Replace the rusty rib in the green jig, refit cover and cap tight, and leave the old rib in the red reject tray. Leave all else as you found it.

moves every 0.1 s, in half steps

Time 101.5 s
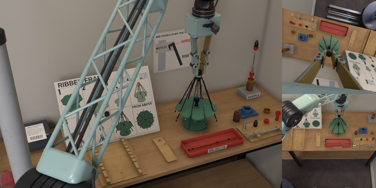C533 R559694595500600500407500463024e511566496

R499500498500584500500
R499500498500584500500
R499500498500582500500
R499500498500582500500
R499500498500584500500
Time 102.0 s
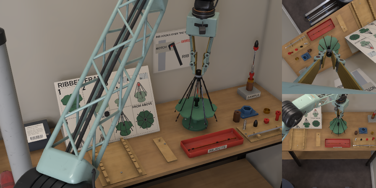C533 R559694595500600500404500529024e511566496

R497500499500584500500
R497500499498584501500
R497500499498584501500
R499500498500584500500
R499500498500584500500
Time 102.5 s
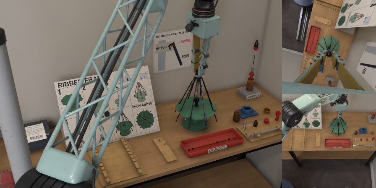C533 R559694595500600500458500591024e511566496

R497500499500584500500
R497500499500584500500
R497500499500582500500
R497500499500582500500
R497500499500584500500
